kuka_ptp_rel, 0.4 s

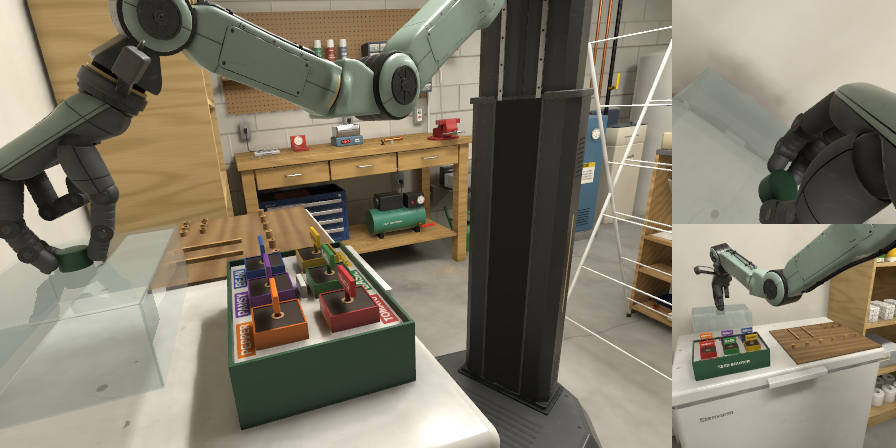R joints 4 51 60 -14 -76 23, 871 -85 171, 1 0 -100, 89 -46 1, 24, tips 19 35 148, 31 78 150, 8 79 150, -14 49 72. Torso joints 678. Base. Camera 915 393 297, -63 -71 -30, -73 68 -8

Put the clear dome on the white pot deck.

PTP_REL {A1 -2.45, A2 -5.65, A3 21.15, A4 -1.03, A5 -15.53, A6 -1.87}
GRIP(9.1)
SET_thumb({thumb_x 0.1, thumb_y 1.1, thumb_z 0.0})
SET_index({index_x 0.0, index_y -1.0, index_z 0.0})
SET_ring({ring_x 0.0, ring_y 0.8, ring_z -2.9})
